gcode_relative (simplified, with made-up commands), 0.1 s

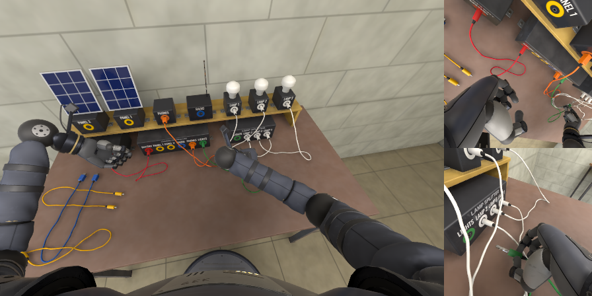R 547 -93 33, 41 9 -91, 21 -98 0, 1, tips 18 35 106, 19 56 108, 6 46 63, -10 43 56, -22 42 51. L 458 305 186, -1 -97 -25, -24 -24 94, 7, tips 17 -31 106, 18 -63 108, 6 -44 74, -10 -41 66, -21 -39 59. Base. Head 0 53. Camera 125 0 656, 61 0 -80, 0 -100 0

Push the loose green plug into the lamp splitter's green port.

T1 G91 G1 X12.1 Y1.8 Z-2.1 A0.0 B0.2 C-0.4 S0.0
T1 M100 (thumb) -0.1 1.6 -1.0
T1 M100 (index) 0.0 -1.5 -1.0
T2 G91 G1 X0.0 Y0.0 Z0.0 A0.0 B0.0 C0.0 S6.6
